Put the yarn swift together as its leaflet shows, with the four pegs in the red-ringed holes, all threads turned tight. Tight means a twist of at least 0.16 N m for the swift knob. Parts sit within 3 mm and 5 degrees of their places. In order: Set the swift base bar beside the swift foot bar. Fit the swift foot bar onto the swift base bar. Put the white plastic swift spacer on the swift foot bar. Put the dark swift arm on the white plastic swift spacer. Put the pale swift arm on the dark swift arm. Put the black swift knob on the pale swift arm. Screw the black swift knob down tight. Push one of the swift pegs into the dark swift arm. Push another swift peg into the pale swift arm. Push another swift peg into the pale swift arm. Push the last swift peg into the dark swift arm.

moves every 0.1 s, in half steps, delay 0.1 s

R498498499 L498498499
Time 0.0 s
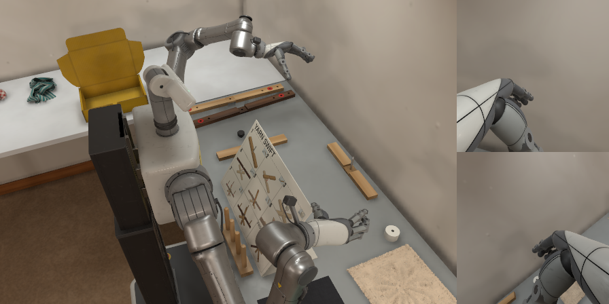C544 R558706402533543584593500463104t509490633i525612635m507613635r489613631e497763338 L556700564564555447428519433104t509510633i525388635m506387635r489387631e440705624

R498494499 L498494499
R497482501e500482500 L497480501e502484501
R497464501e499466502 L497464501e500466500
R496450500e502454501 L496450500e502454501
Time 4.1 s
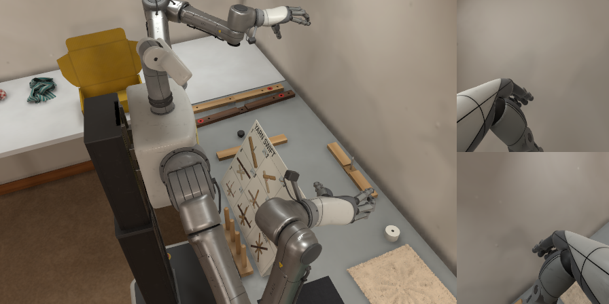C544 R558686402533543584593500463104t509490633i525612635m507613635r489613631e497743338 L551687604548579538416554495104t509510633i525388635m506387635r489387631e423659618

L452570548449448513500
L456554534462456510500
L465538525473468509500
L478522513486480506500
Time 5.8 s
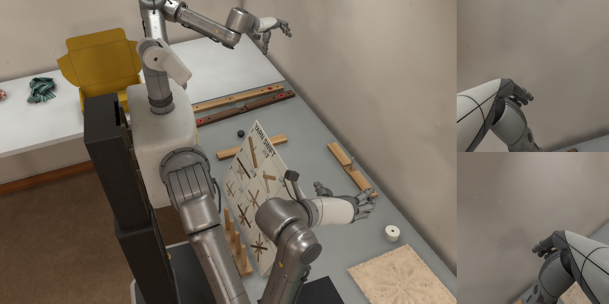C544 R558686402533543584593500463104t509490633i525612635m507613635r489613631e497743338 L540701612529593523422537450104t509510633i525388635m506387635r489388632e421657617

Li501500500r499561478
Lr500562450
Lr502536445
hold
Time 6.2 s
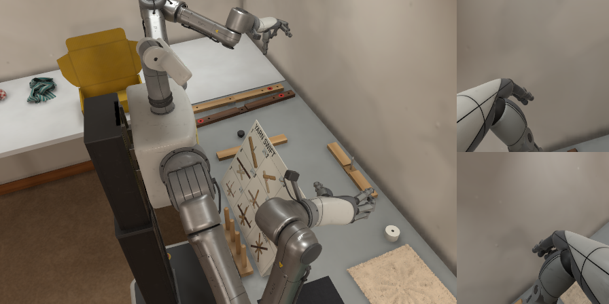C544 R558686402533543584593500463104t509490633i525612635m507613635r489613631e497743338 L540701612529593523422537450104t509510633i526388635m506387635r488457585e421657617

Lr501499489
Lr500500496
R498494499 L496502498500502500500t501496501i500503501m500502500r500500498
R498482499 L500514491502506501500t501492501i500507501m500506500
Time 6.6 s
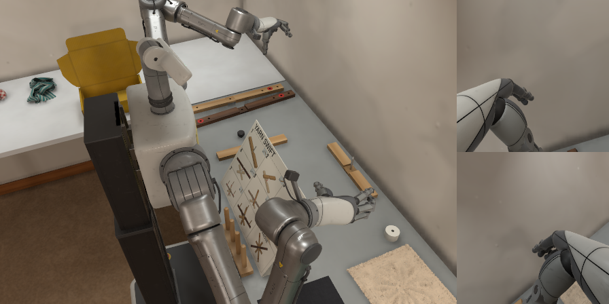C544 R558686402533543584593500463104t509490633i525612635m507613635r489613631e497743338 L540701612529593523422537450104t509510633i526388635m506387635r489456572e421657617

R496466498499498497500 L504530482502510501500t502490500i500509500m500509500
R497446501 L508554470504518502500t502490500i500510499m500510500
R498436499 L511572461505524503500t502491500i500509499m500511500
R497444501500502500500 L514584453507528504500t502490500i500510500m500511500
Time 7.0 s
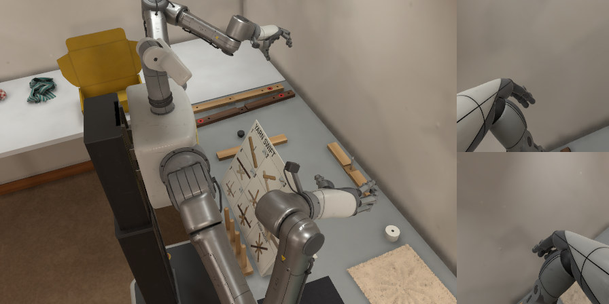C544 R558675402533543584593499464104t509490633i525612635m507613635r489613631e502732334 L542712606530593522416537461079t511496634i526402635m506400635r489456572e424662619

R497462501502502501500 L515588452507528504500t502490500i500510500m500511500
R498482499 L514584453505528503500t501496500i500506500m500505500
L512576459504526502500t501496500i500505500m500505500
L507554468504518502500t500495500r500500499
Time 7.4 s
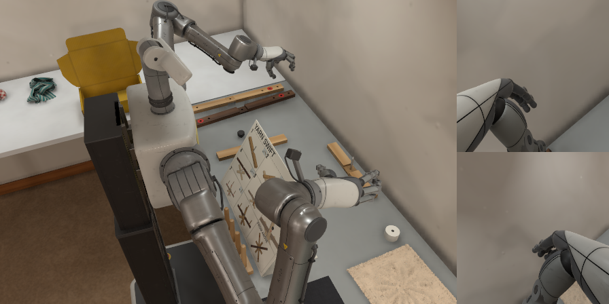C544 R558671402533543584593500463104t509490633i525612635m507613635r489613631e504727332 L546730596533592520409536481061t512488634i526411635m506410635r489456572e430674623

L504532479502512501500t500501500i500501500m501500500r500500499
L500512491t500499500i500501500m500502500r501500500
Lt501488499i499507500m500507499r500500499
Lt500500501i500501500m500501500
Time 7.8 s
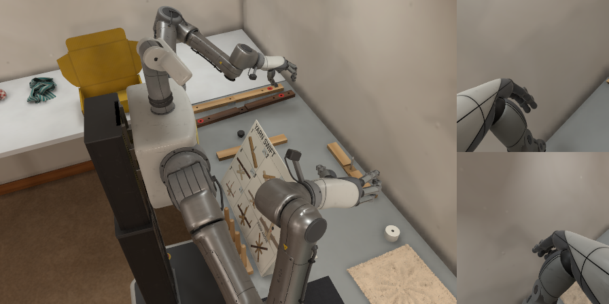C544 R558671402534543584593500463104t509490633i525612635m507613635r489613631e504727332 L547734593533592519408536486056t513486634i526413635m507412635r490456571e431677623

Lt500502500m500499500r500500501
Lr500500501
hold
R496498500 Li500499500
hold
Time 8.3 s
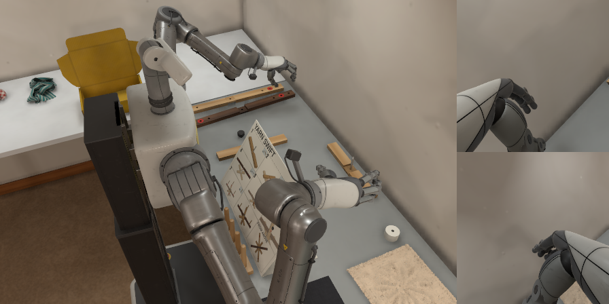C544 R558671402534543584593500463104t509490633i525612635m507613635r489613631e504727332 L547734593533592519408536486055t513485634i526414635m507413635r489456571e431677623

R496498500
hold
L498500499
hold
B495498501
